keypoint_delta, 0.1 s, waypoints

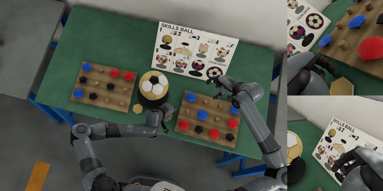R 331 1282 472, -41 91 -10, -24 0 97, 40, tips 17 7 124, 27 85 125, 6 44 75, -13 40 67. L 131 1531 412, -1 100 1, -70 0 -72, 38, tips 17 -9 123, 27 -83 125, 6 -44 74, -13 -40 66. Base. Camera 2334, 0 95 33, 100 0 0

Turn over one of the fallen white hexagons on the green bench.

R501500500499500496497500504t500500500i500500500m500500500r500499499 L497485497497500497504500503t499500500i500500500m500500501r500500499 B500500500
